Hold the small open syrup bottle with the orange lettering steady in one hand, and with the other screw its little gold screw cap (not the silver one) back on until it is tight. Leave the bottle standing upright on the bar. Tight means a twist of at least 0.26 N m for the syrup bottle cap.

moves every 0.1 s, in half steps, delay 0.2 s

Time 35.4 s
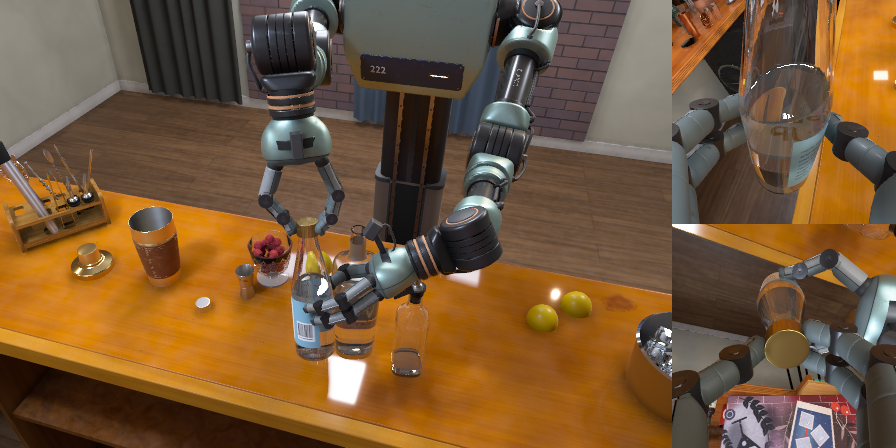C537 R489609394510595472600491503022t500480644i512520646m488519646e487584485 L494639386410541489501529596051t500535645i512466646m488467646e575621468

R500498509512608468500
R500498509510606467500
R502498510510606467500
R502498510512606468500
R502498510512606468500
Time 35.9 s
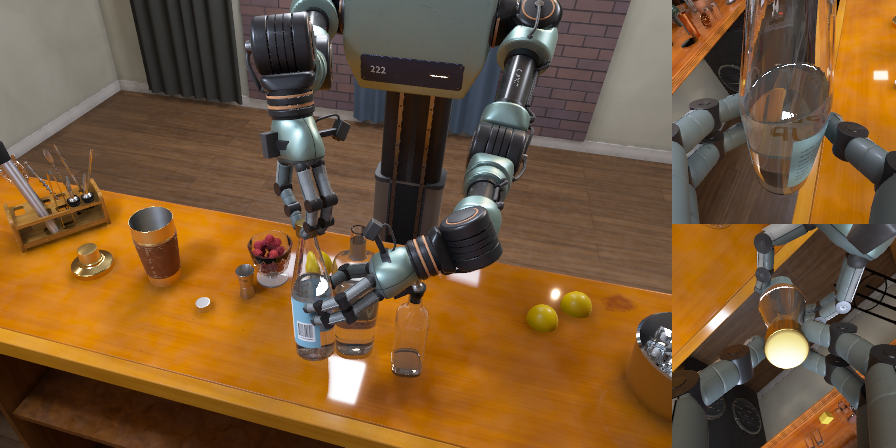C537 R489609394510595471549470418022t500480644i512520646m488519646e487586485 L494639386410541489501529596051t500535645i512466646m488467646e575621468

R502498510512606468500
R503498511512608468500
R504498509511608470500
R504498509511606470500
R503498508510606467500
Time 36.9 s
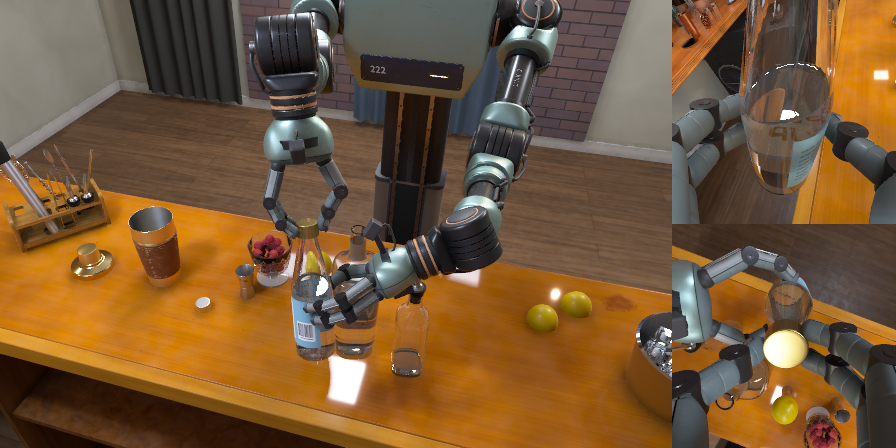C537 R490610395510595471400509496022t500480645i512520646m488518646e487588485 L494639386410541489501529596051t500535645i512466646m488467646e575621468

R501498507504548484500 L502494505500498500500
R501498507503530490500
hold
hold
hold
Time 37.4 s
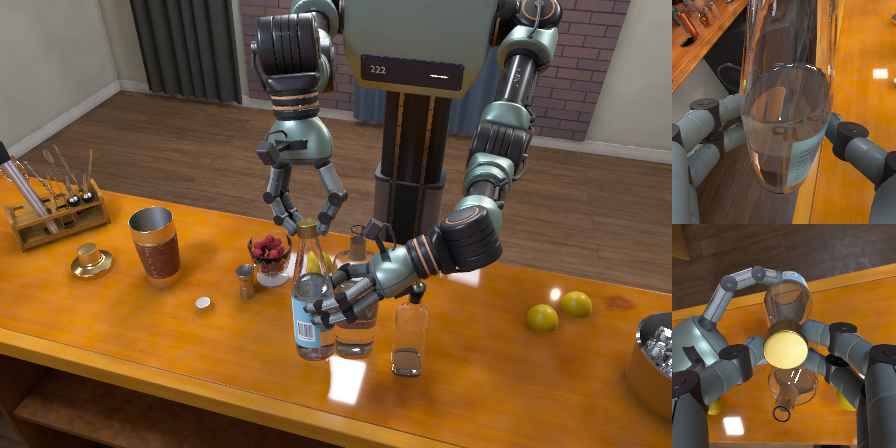C537 R491610395509595471411521540023t500480645i512519646m488519646e488587485 L494639386410542489502529596051t500535645i512466646m488467646e575621468

R501498507500512496500
R501498507502522492500
R501498507503528490500
R501496507503530490500
R501498507502526492500
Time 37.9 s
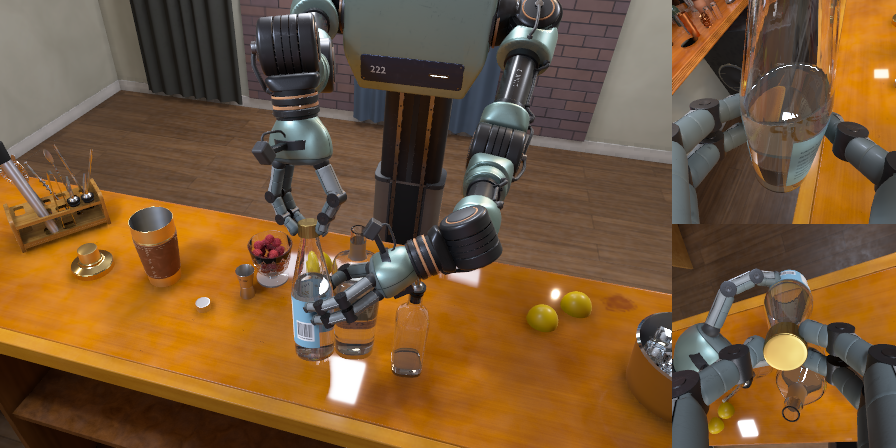C537 R491610394509595471416523549022t500480645i512518645m488519646e488587485 L494639386410542489502530596051t500535645i512466646m488467646e575621468

R501498507501520494500
R501498507502512496500
Ri500489496m500480493
hold
hold
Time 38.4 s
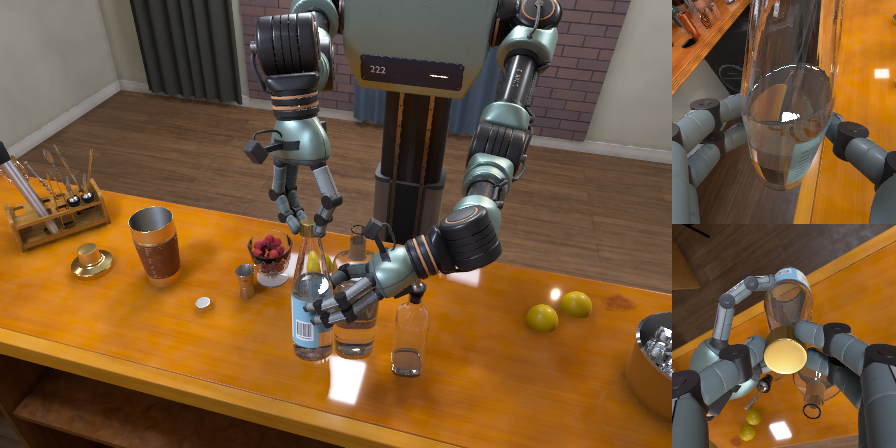C537 R490609394509595471427526563021t500480645i512515645m488521646e487587485 L494638386410542489502530595051t500535645i512467646m488468646e575621468

Rt500512496i500495498m500490497
Rt500499500i500499500m500499500
Rt500499500i500501500m500501500
Rt500498500i500503500m500503500 L502494505
Rt500498500i500504500m500504500
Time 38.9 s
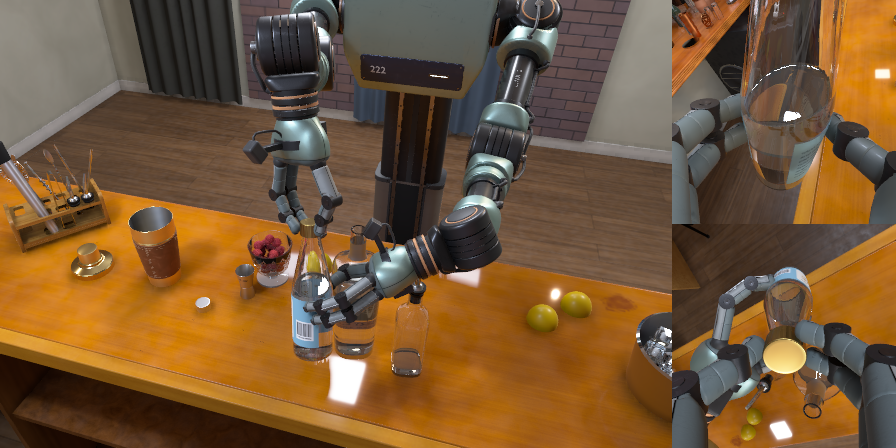C537 R490609394509595471427526564024t500477645i512516645m488521646e487586485 L494639386410542488501530595051t500535645i512467646m488468646e575622468

Rt500494500i500510501m500507500
Rt500493500i500510501
Ri500508501
Rt500498500
Rm500501500
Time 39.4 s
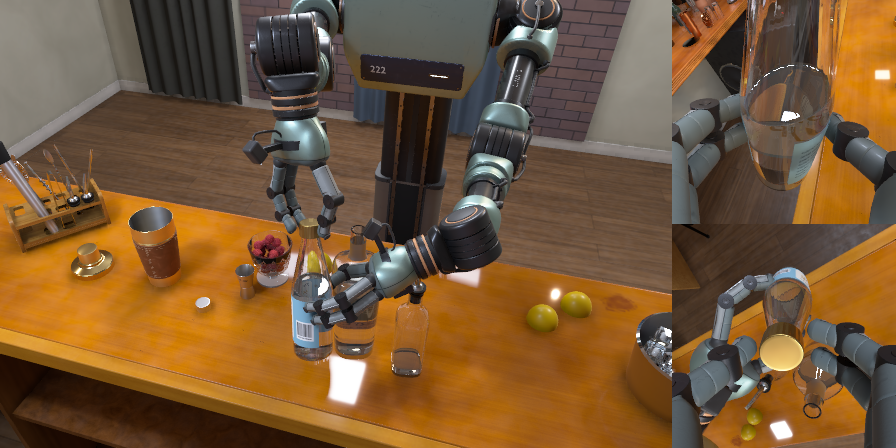C537 R490610394509595471428526564040t500470646i512526646m488528646e487587485 L494638386410542488501529596051t500535645i512467646m488468646e575622468

R501498507499494502500i500502500
R502498510496482507500
R503498511495472511500
R505498512495464515500
R503496511494462517500
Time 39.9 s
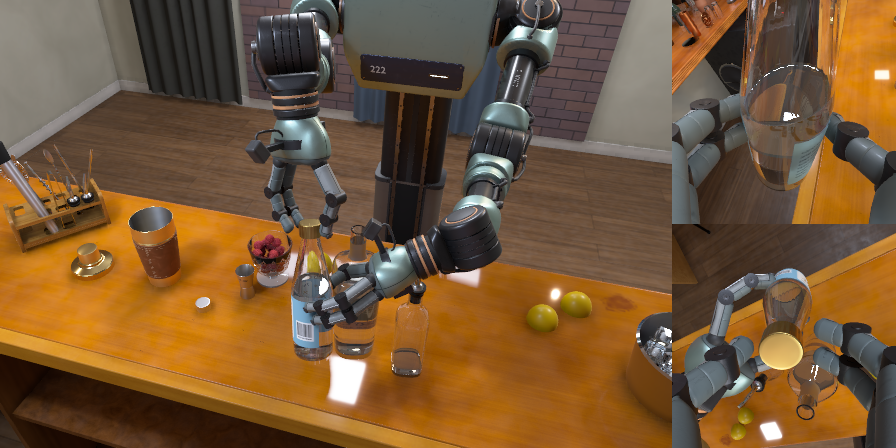C537 R491610395509595471421525557043t500469646i512529646m488529646e488588485 L494639386410542488501529596051t500535645i512467646m488468646e575622468

R503498511495466513500
R504498509496472512500
R503496508497476510500
R501496507496484507500
R501498507
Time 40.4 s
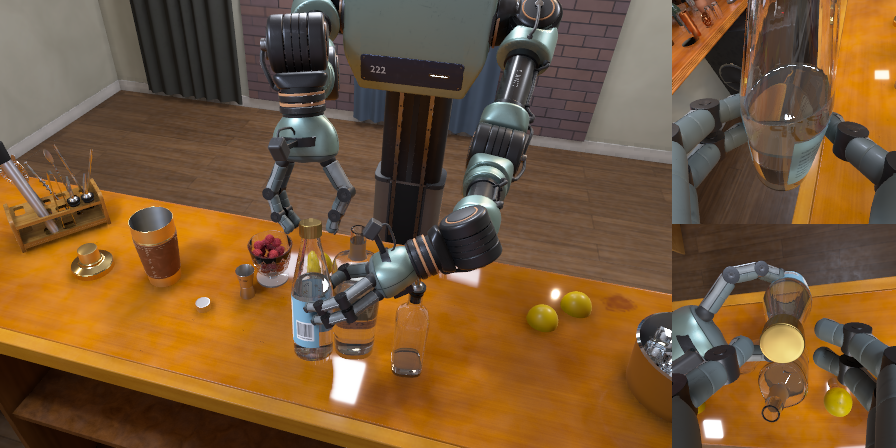C537 R491610396506595469405515529043t500469646i512530646m488529646e490591485 L494639386410542488501529596051t500535645i512467646m488468646e575622468

R501500507500498500500
hold
hold
hold
hold
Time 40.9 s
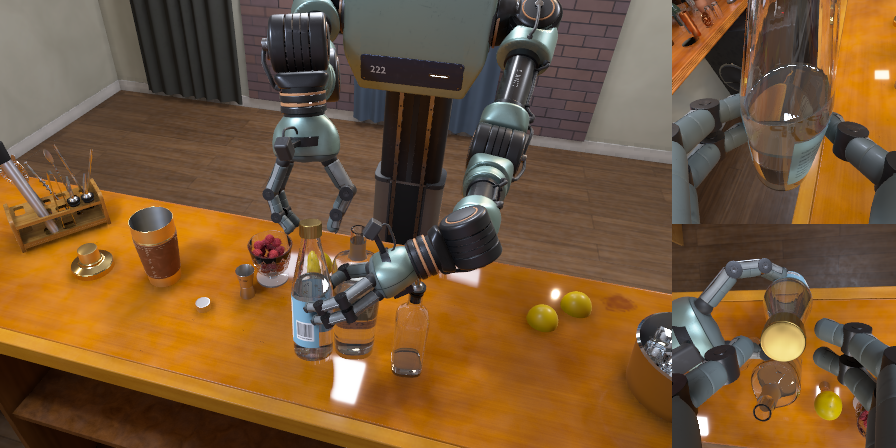C537 R491610396506595469404514523043t500469646i512530646m488529646e490592485 L494639386410542488501529596051t500535645i512467646m488468646e575622468

R500496504
hold
hold
hold
R501498503t500508500i500492500m500492500
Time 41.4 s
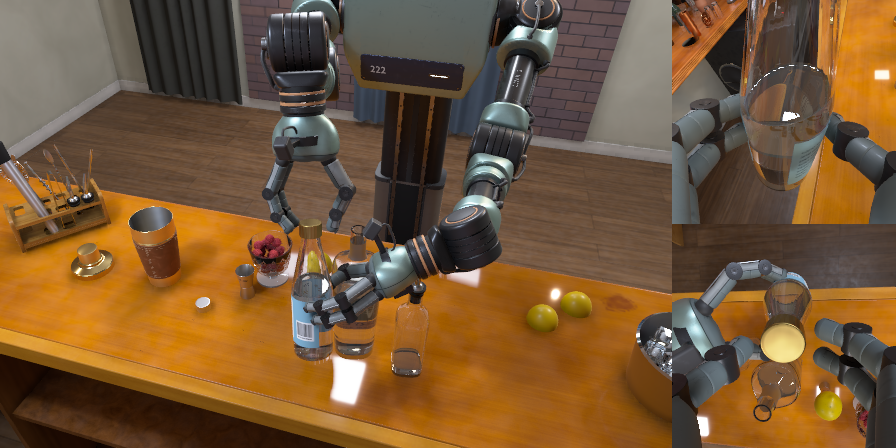C537 R491609396506595469404514523043t500469646i512530646m488529646e490592485 L494639386410542488501529596051t500535645i512467646m488468646e575622468

R502498501t500512500i500489500m500488500
Rt500512500i500489500m500488500
Rt500503499i500498500m500498500
Rt500510495i500492497m500494497
Rt500519491i500485494m500487494
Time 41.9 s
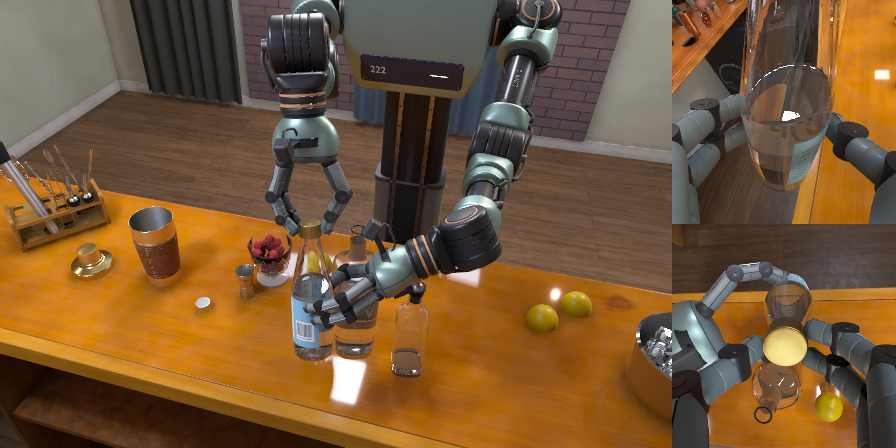C537 R491610395506595469404514523025t500478646i512522647m488519647e490591485 L494639386410542488501529596051t500535645i512467646m488468646e575622468

Rt500523490i500481493m500484494
Rt500516494i500486495m500490497
Rt500514495i500487496m500492498
hold
Rm500491497
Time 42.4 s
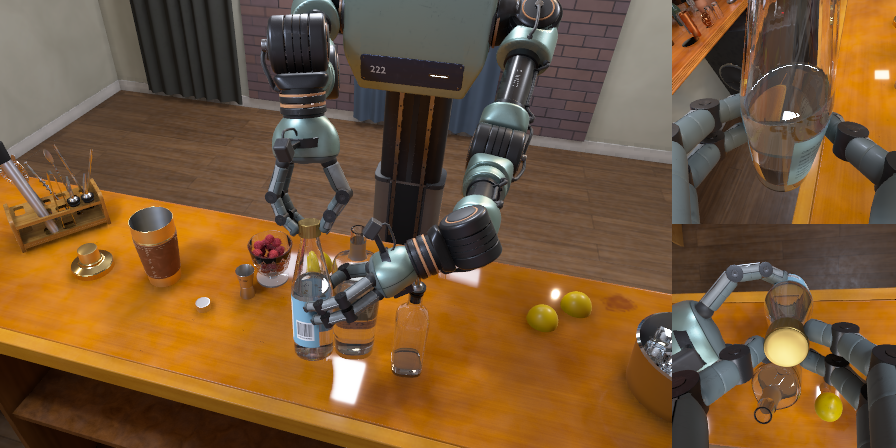C537 R491610395506595469404513523022t500480644i512522646m488518645e490591485 L494638386410542488501529596051t500535645i512467646m488468646e575622468

R502496505500504500500
R502496505500516496500
R502496505501532489500
R502496505500540487500t500517493i500485495m500489496
R502496505501542485500t500519492i500483494m500488496
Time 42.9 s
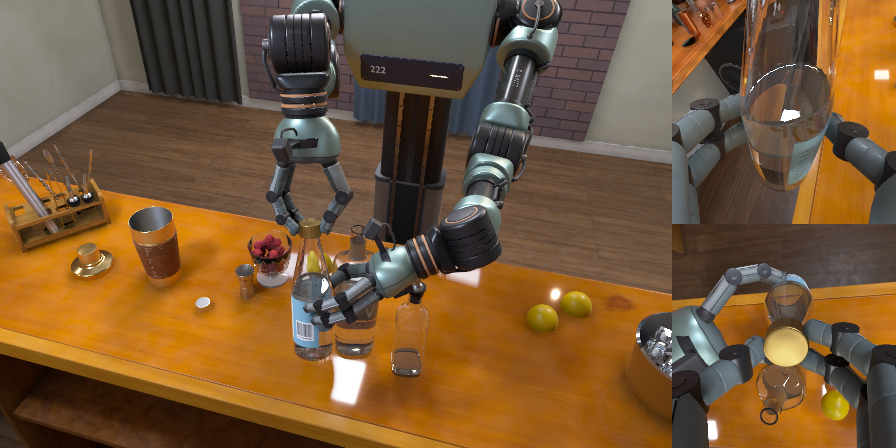C537 R492610395505595469406516531023t500480645i512522646m488518646e490591485 L494638386410542488501529596051t500535645i512467646m488468646e575622468

R502496505502538487500t500521491i500481493m500487495
R499496506502528492500i500480493m500490496
R499496506501518494500
Ri500478492m500493498
Ri500476491m500497499
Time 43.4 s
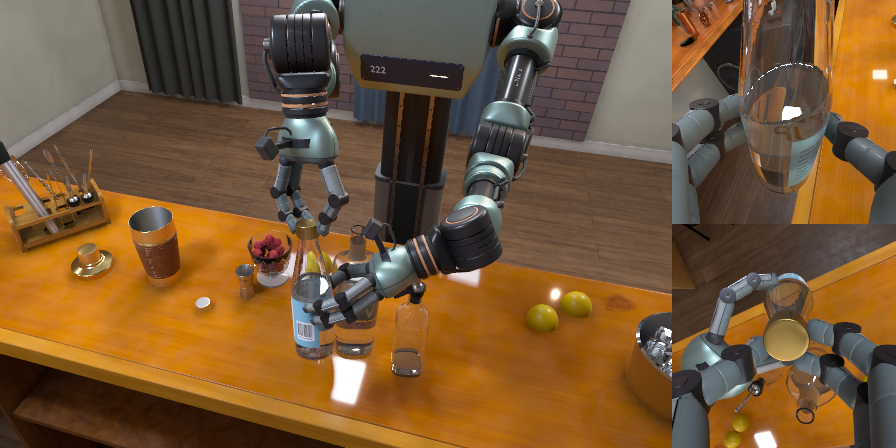C537 R492610395505595469423524559018t500482644i512523646m488512643e490591485 L494638386410542489502528596051t500535645i512466647m488468646e575621467

hold
Rt500514494i500482494m500498499
R502496505t500505498i500494498m500499499
Rt500499500i500501500m500501500
Rt500498500i500502500m500502500
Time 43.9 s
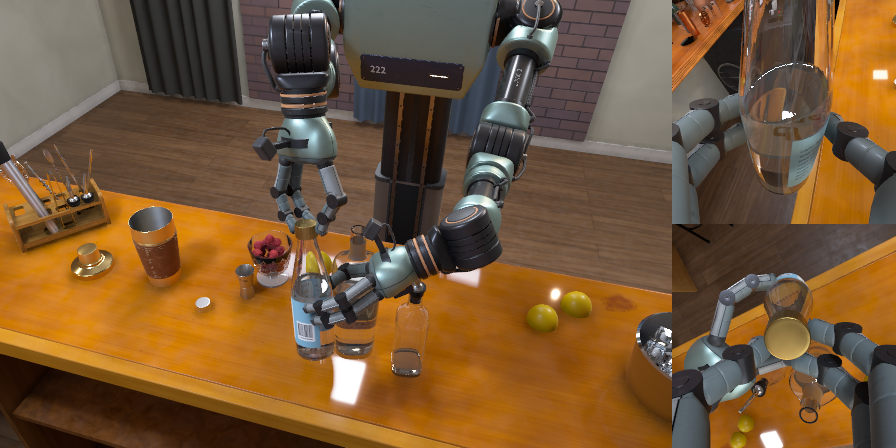C537 R492610395505595469424524560018t500483644i512524647m488512644e490590485 L494638386410542489501528596051t500535645i512466647m488468646e575621468

Rt500497500i500502500m500503500
Rt500496500i500503500m500504500
Rt500491501i500507500m500513502
Rt500491501i500507500m500517503
Ri500503500m500517503
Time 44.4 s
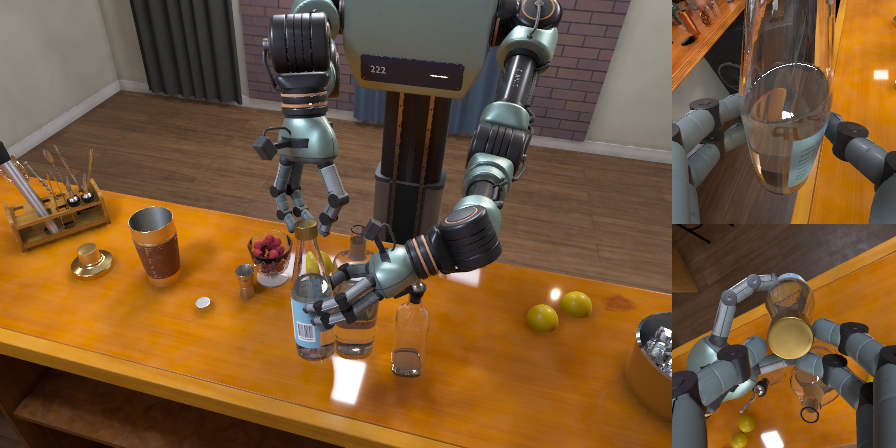C537 R492609395506595468424525560027t500478644i512529647m488516644e490590485 L494639386410542488501528596051t500535645i512466647m488468646e575621468

Ri500498500m500506501
R501500507499498502500t500498500i500496500m500499500
R499498506500488504500m500497500
R499498506500478504500
R499496506501470507500
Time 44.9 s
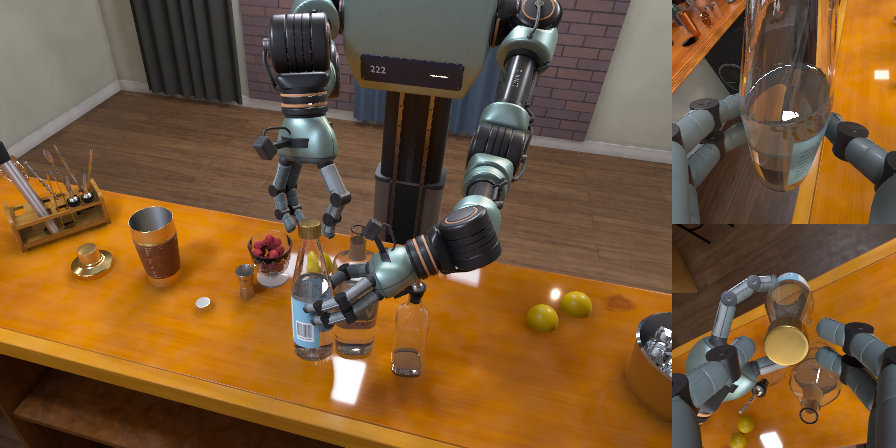C537 R492610395505595468423524559044t500470645i512531647m488531647e490591485 L494639386410542488501529596051t500535645i512466646m488468646e575622468

R499498506500466509500
R497496505499466511500
R499496506500470509500
R499496506499476506500
R499496506500480504500
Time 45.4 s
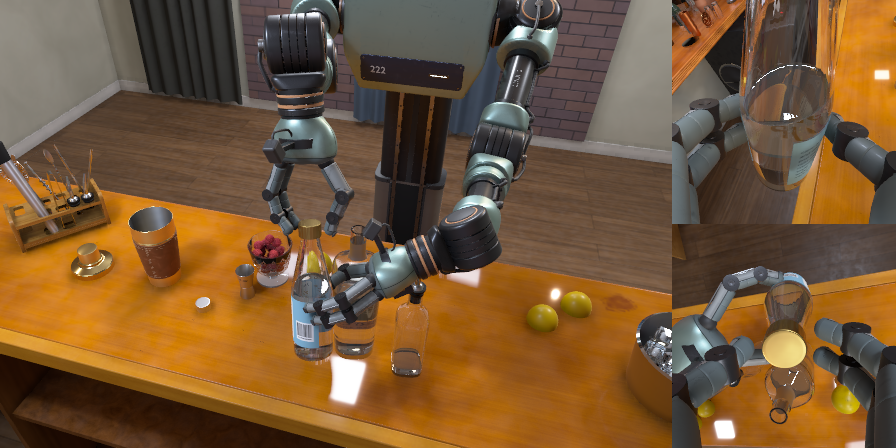C537 R491609394506595471408517534043t500469645i512530647m488529647e489588485 L494639386410542488501529596051t500535645i512466646m488468646e575622468

R501498507
hold
hold
hold
hold
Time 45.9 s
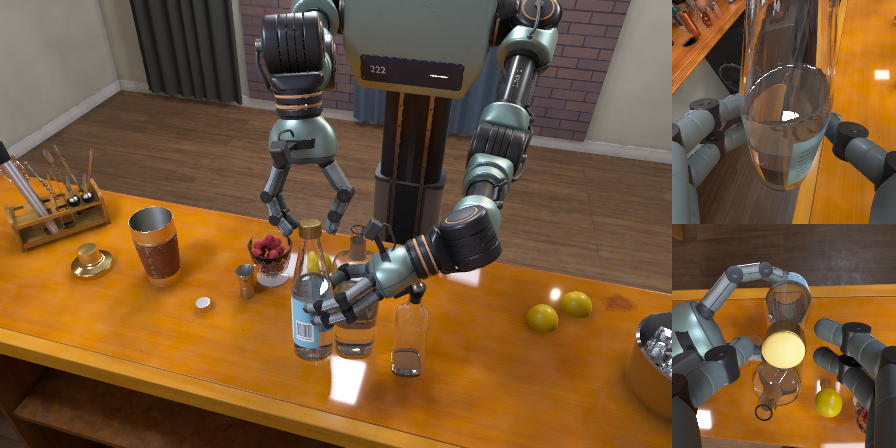C537 R491609394507596472404514524043t500469645i512530647m488529647e488586485 L494639386410542488501529596051t500535645i512466646m488468646e575622468

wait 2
R503498508t500504501i500494500m500495500
R504498509
Rt500505500i500494500m500494500
Rt500506500i500494500m500494500
Rt500506500i500494500m500494500
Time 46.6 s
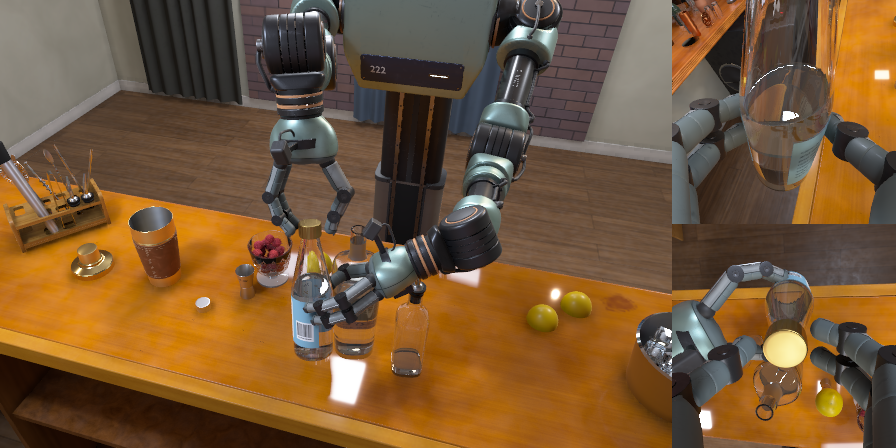C537 R491609394507596472404514524037t500472646i512526647m488526647e488586485 L494639386410542488501529596051t500535645i512466646m488468646e575622468

Rt500506500i500494500m500494500
Rt500501500i500499500m500494500
Rt500506498i500495498m500496499
Rt500516494i500488496m500490496
Rt500524490i500482493m500484493
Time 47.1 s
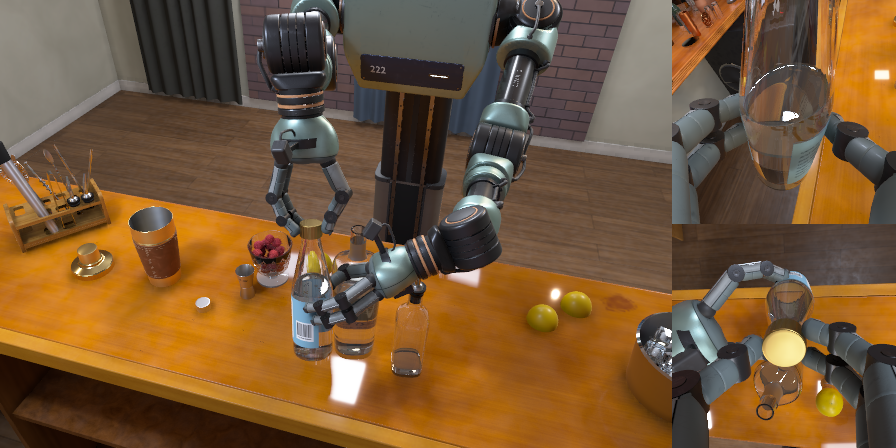C537 R491609394507596472404514524026t500477646i512521648m488519647e489586485 L494639386410542488501529596051t500535645i512466646m488468646e575622468

Rt500519493i500486495m500487495
Rt500517493i500485495
hold
hold
R501498507499510497500
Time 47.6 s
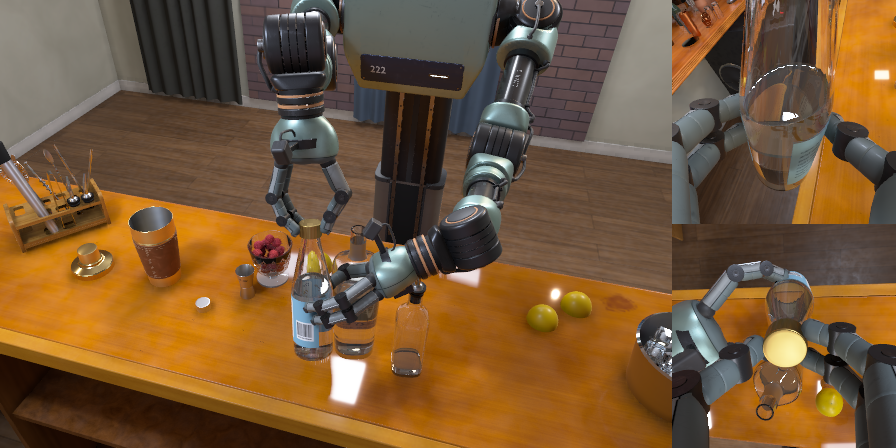C537 R491609394507596472404514524023t500479645i512520647m488518646e489586485 L494638386410542488501529596051t500535645i512466646m488468646e575622468

R501498507501520494500
R501498507502524492500t500519492m500487495
R501496507501522494500t500521491i500483494m500485494
R501498507500514496500t500523489i500481492m500483493
Rt500524489i500480492m500482493
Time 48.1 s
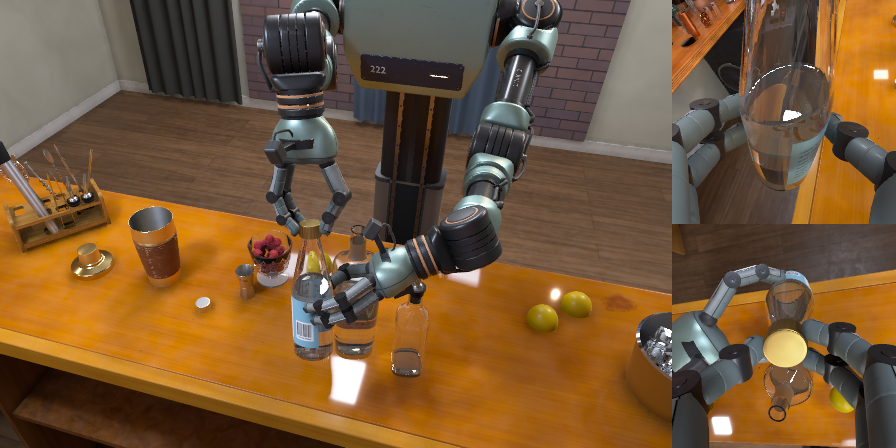C537 R491609394507596471409518536023t500479645i512520647m488518647e489586485 L494639386410542489502529596051t500535645i512466646m488468646e575621468

R501498507
hold
hold
R501498507501510498500
R501498507501518494500
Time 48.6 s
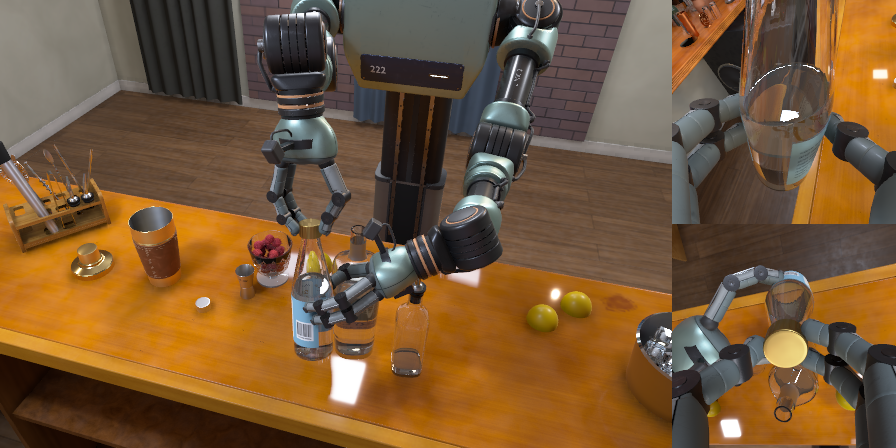C537 R491609394507595471410519540023t500479645i512520647m488518646e489587485 L494638386410542489502529596051t500535645i512466646m488468646e575621468

R501498507501520494500
R501498507501518494500
hold
hold
hold
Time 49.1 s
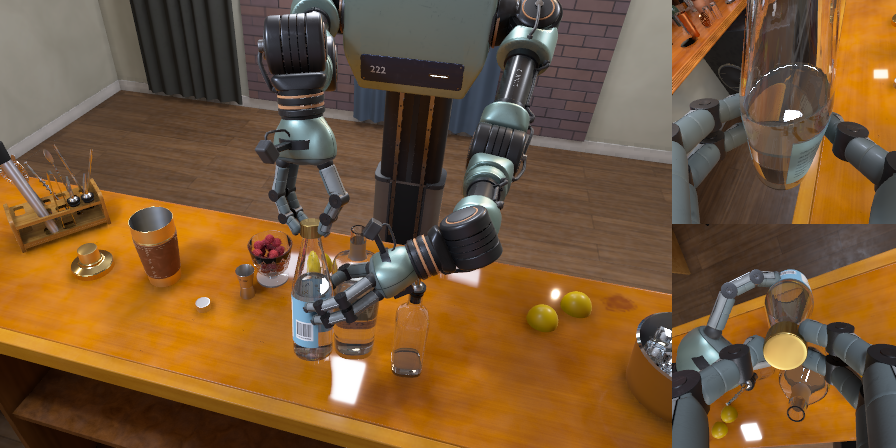C537 R491609394507595471417522551022t500480645i512518646m488519647e489587485 L494639386410542489502529596051t500535645i512466646m488468646e575621468

Rt500513495i500491497m500490496
Rt500499500i500499500m500499500
Rt500498500i500501500m500501500
Rt500498500i500503500m500503500
Rt500498500i500504500m500504500
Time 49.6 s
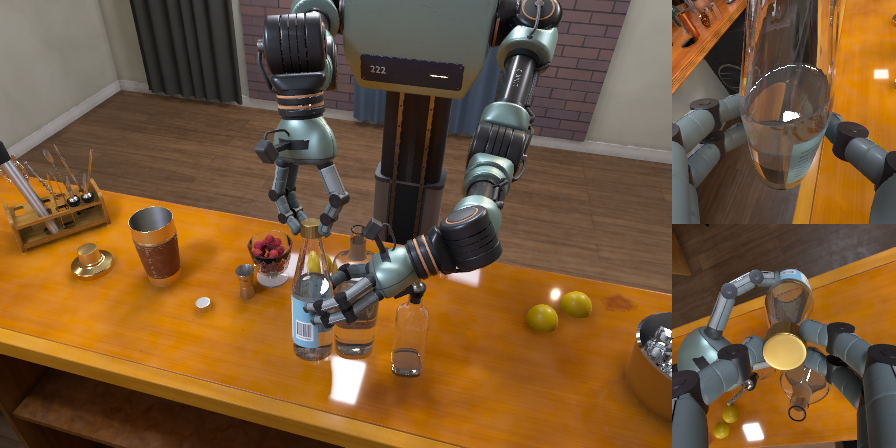C537 R491609394507595471417522551025t500477646i512519646m488520647e489587485 L494639386410542489502529596051t500535645i512466646m488468646e575621468

Rt500498500
Ri500502500
hold
Ri500501500m500501500
Ri500501500
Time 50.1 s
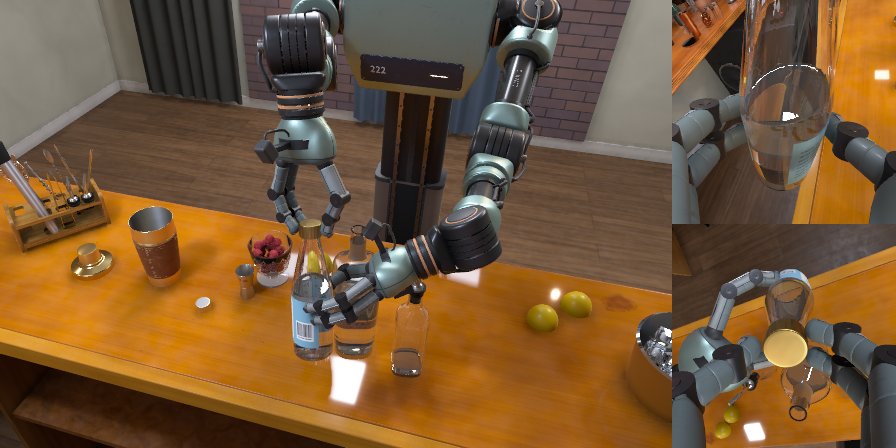C537 R491609394507595471417522552032t500474646i512523646m488524647e489587485 L494639386410542488501529596051t500535645i512466646m488468646e575622468

Ri500501500
Ri500501500
hold
Rt500506500i500495500m500495500
Ri500495500
Rt500506500i500495500m500495500
Rt500500499i500500499m500494500
Rt500506498i500496499m500496499
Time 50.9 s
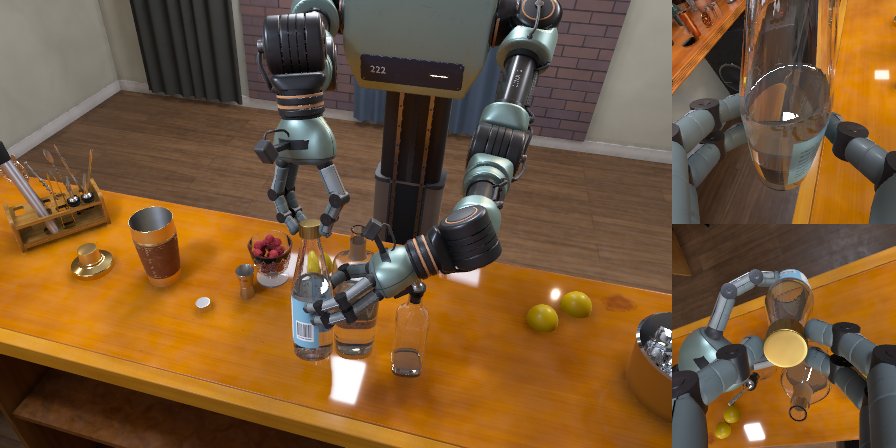C537 R491609394507595471417522552027t500478646i512522647m488522647e489587485 L494639386410542488501529596051t500535645i512466646m488468646e575622468

Rt500515494i500489496m500490496
Rt500520493i500486496m500487495
hold
hold
Rt500517493
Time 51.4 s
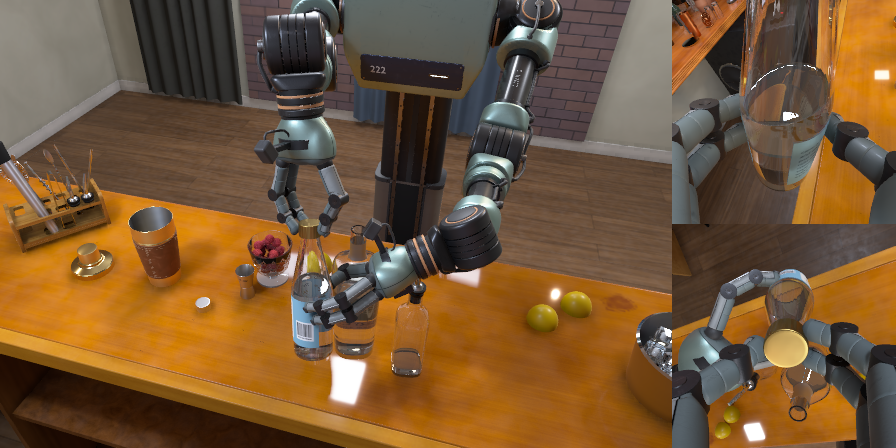C537 R491609394507595471417522552023t500480645i512521646m488519647e489587485 L494638386410542488501529596051t500535645i512466646m488468646e575622468

hold
hold
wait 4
R501496507501506498500 Lt500475493i500522493m500518496
R501496507500518496500
R501496507501524494500
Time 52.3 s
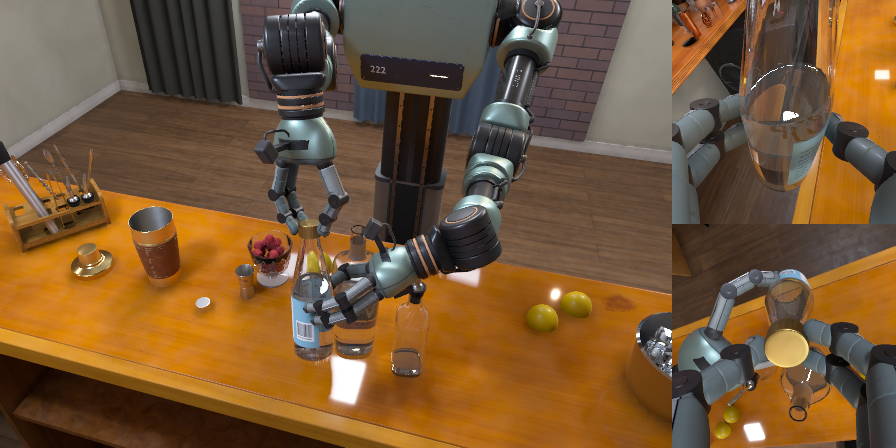C537 R491609394507596471418522552023t500480645i512521646m488519647e489587485 L494638386410542488501529596051t500535645i512466646m488468646e575622468

R503498508502526492500t500519492i500484495m500485495
R501496507502522492500t500521491i500482494m500483494
R501496507501518494500t500524489i500481493m500482493
R501496507500514496500
R501498507
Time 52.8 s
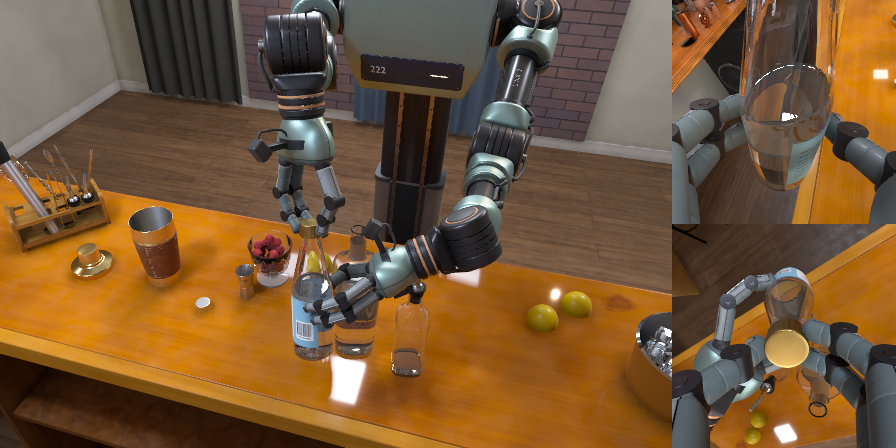C537 R492609394507596471431526568022t500480645i512521646m488519647e489586485 L494638386410542489502529596051t500535645i512466646m488468646e575621468

hold
hold
Rt500512496i500490497m500490497
Rt500499500i500499500m500499500
Rt500499500i500501500m500501500
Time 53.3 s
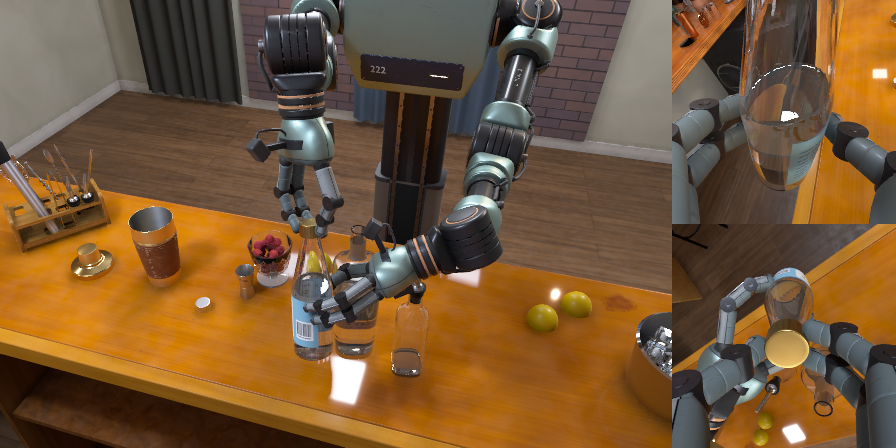C537 R492609394507595471434526570022t500480645i512521646m488519647e489586485 L494638386410542489502529596051t500535645i512466646m488468646e575621467

Rt500498500i500503500m500503500
R501498507500502500500t500498500i500504500m500504500
Rt500493500i500508500m500508500
Rt500489500i500511500m500511500
Ri500508500
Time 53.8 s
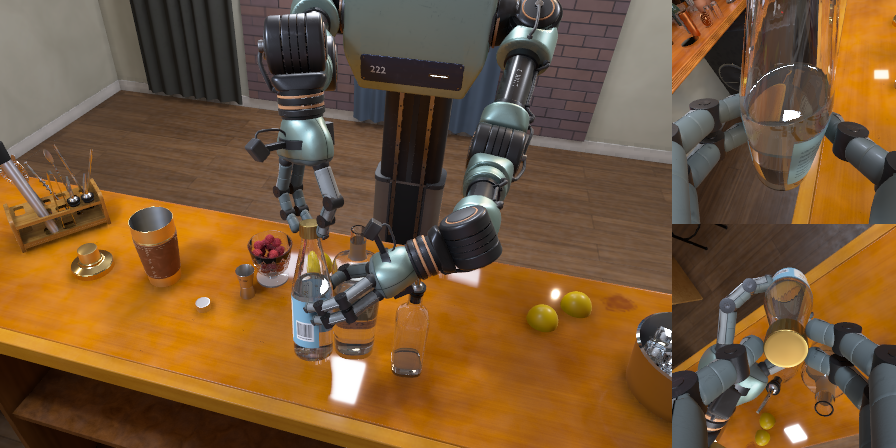C537 R492609394507596471435526571031t500476646i512524646m488523647e489586485 L494639386410542488501529596051t500535645i512467646m488468646e575621468

Ri500504500
hold
R501496507499492502500 L501494507
R496494507497474505500 L497492510504502502500
R494492508495456509500 L495492515510502503500
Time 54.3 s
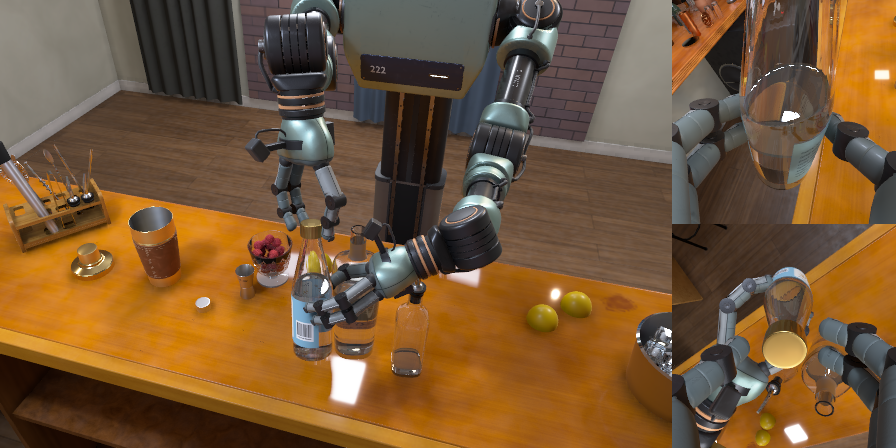C537 R492609394507596471434526571050t500466646i512533647m488533647e489586485 L494639386410542488501529596051t500535645i512467646m488468646e575622468

R490490506494440512500 L492490516513502502500
R488488505490428515500 L490490520514502503500
R490490506490426515500 L490486520516502504500
R492498507490426515500 L490488520516502504500
R490502506489426517500 L492488521514502503500
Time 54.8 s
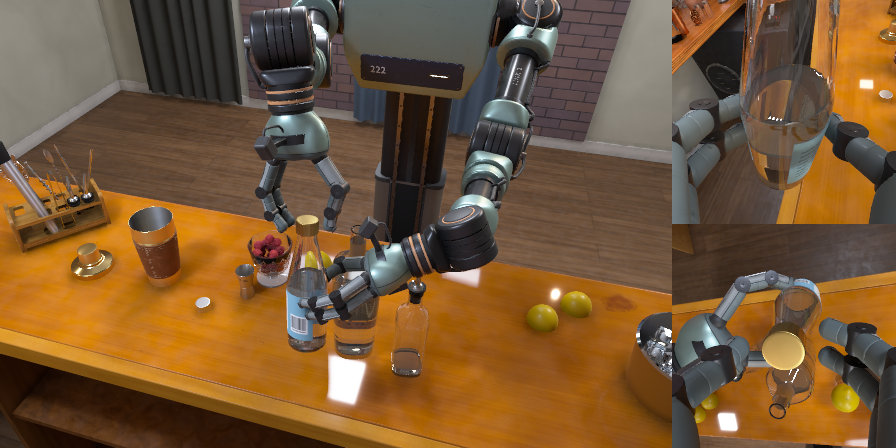C537 R489607394512595471406520528050t500466646i512533647m488533647e486585485 L491638389409541494502519598051t500535645i512467646m488468646e574620467

R490510506487426516500 L494488521515502501500
R490512506488426514500 L492488521517502502500
R492510507489434512500 L493488519514502503500
R494502508491452509500 L496490516508502502500
R498500508495472506500 L501492512504502500500
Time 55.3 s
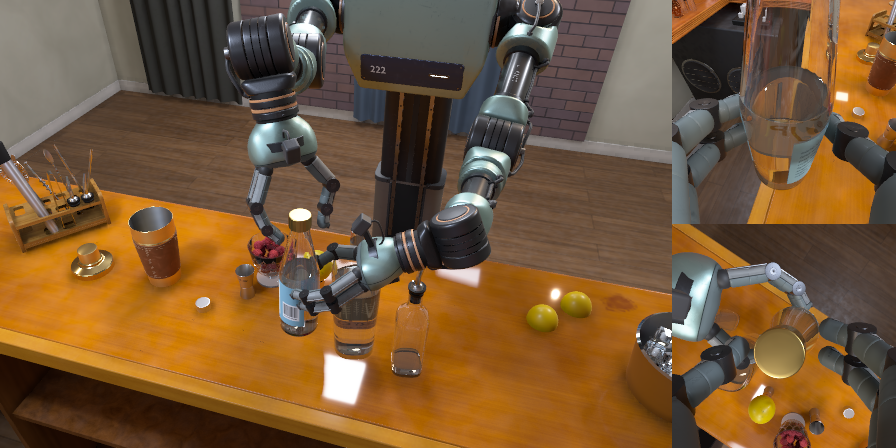C537 R487610394518594472409505459050t500466646i512533647m488533647e483585485 L488636393408539502504504600051t500535645i512467646m488468646e573617466

R501498507498488504500
hold
R503496508 L504494506
hold
Rt500509500i500492500m500491500
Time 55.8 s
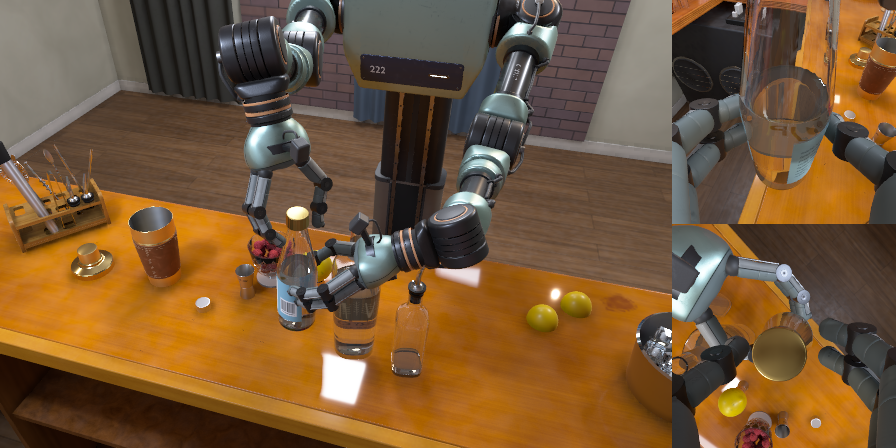C537 R486610394520594472418501443050t500466646i512533647m488533647e482584485 L488635394408539504505500600051t500535645i512467646m488468646e572616466

Rt500513500i500488500m500487500
Rt500513500i500488500m500487500
Rt500512500i500488500m500488500
Rt500503500i500495500m500494500
Rt500500499i500495500m500499499
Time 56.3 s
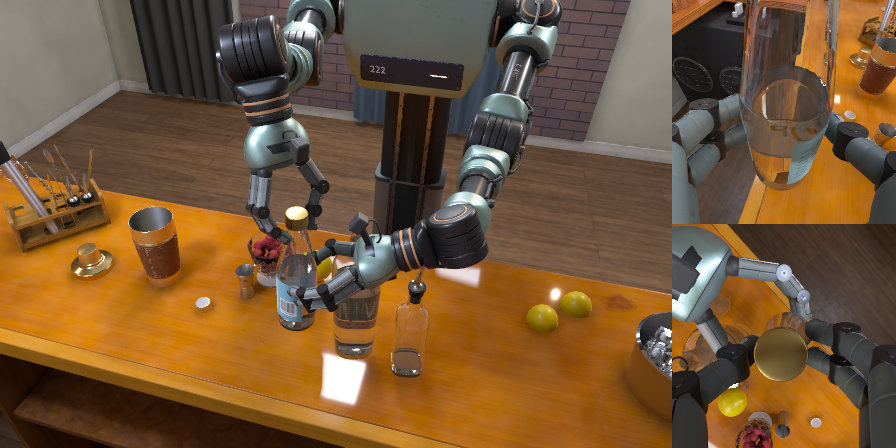C537 R486610394520594472418501443026t500478646i512522647m488521647e482584485 L488635394408539504505500600051t500535645i512466646m488468646e572616466

Rt500508497i500497499m500493497
Rt500518494i500491497m500488496
Rt500525490i500486494m500482494
Rt500525488i500484493m500479492
Rt500521491i500486494m500481493
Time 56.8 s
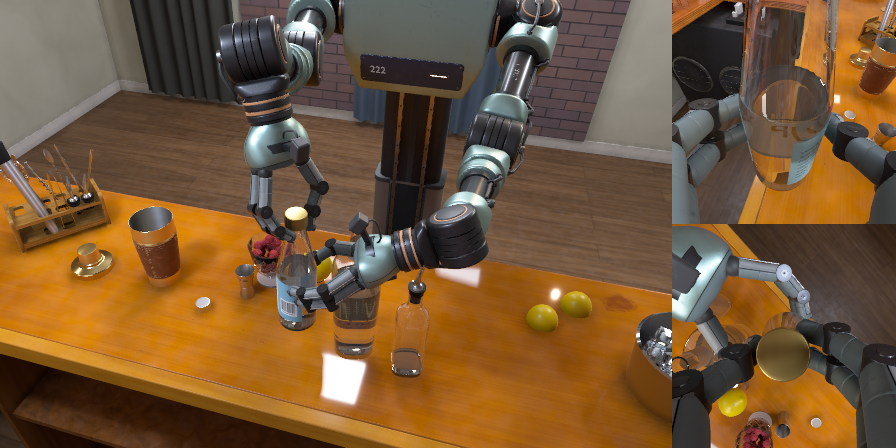C537 R486610394520594472418501443021t500481646i512517647m488520647e482584485 L488635394408539504505500600051t500535645i512466646m488468646e572616466

Rt500515494i500490496m500485495
L504494506499500502500
hold
Rm500486495
Lt500487498i500511498m500509499
